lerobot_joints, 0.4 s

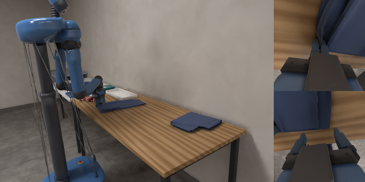R joints -43 -5 110 -1 -101 42, 330 11 98, 7 3 -100, 1 -100 -3, 88. L joints 5 -15 104 6 -87 -4, 352 215 17, 6 -11 -99, 2 -99 11, 9. Torso joints 776. Base. Camera -246 -1666 628, 48 84 -24, 86 -51 -5
{"right_j1.pos": -43.0, "right_j2.pos": -5.0, "right_j3.pos": 109.8, "right_j4.pos": -1.5, "right_j5.pos": -100.7, "right_j6.pos": 42.0, "right_grip.pos": 93, "left_j1.pos": 5.2, "left_j2.pos": -14.6, "left_j3.pos": 103.8, "left_j4.pos": 6.4, "left_j5.pos": -86.6, "left_j6.pos": -4.3, "left_grip.pos": 10, "t1.pos": 776.2, "forward.pos": 0.0, "left.pos": 0.0, "turn_left.pos": 0.0}

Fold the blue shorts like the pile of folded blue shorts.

{"right_j1.pos": -43.0, "right_j2.pos": -4.9, "right_j3.pos": 109.8, "right_j4.pos": -1.4, "right_j5.pos": -100.7, "right_j6.pos": 42.0, "right_grip.pos": 93, "left_j1.pos": 4.6, "left_j2.pos": -14.5, "left_j3.pos": 103.1, "left_j4.pos": 7.3, "left_j5.pos": -86.3, "left_j6.pos": -3.8, "left_grip.pos": 4, "t1.pos": 775.9, "forward.pos": 0.0, "left.pos": -0.1, "turn_left.pos": 0.0}
